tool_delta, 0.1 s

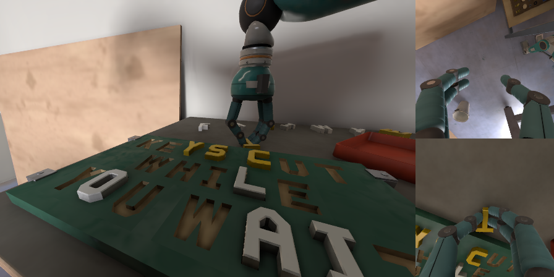R 91 110 302, 0 100 -1, 99 0 17, 7, tips 0 -11 146, 12 14 146, -12 11 147. L -546 -21 268, 0 100 0, 70 0 -71, 56, tips 0 37 145, 12 -35 147, -12 -36 146. Base. Camera 131, 0 34 94, 100 0 0

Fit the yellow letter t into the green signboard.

R500500478500500498493t500513493i500491496m500489495 L500500500500500500499t500500500i500499500m500500500 B500500500
